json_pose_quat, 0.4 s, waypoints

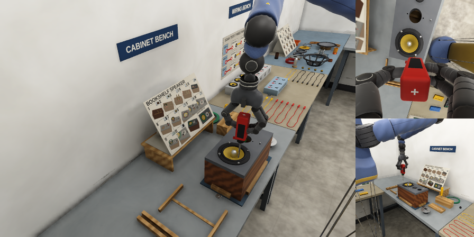R 548 -87 365, 1 0 -100, -100 2 -1, 36, tips 0 -29 158, 15 29 160, -15 29 160. Base. Camera 437 629 890, 40 -73 -56, -90 -44 -6
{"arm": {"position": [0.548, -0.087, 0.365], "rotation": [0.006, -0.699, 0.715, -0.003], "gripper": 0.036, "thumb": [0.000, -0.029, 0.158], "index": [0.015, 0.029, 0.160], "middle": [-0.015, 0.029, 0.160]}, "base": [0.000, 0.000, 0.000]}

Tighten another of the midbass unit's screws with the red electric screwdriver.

{"arm": {"position": [0.611, -0.100, 0.382], "rotation": [0.006, -0.699, 0.715, -0.004], "gripper": 0.021, "thumb": [0.000, -0.011, 0.149], "index": [0.015, 0.012, 0.153], "middle": [-0.015, 0.012, 0.152]}}
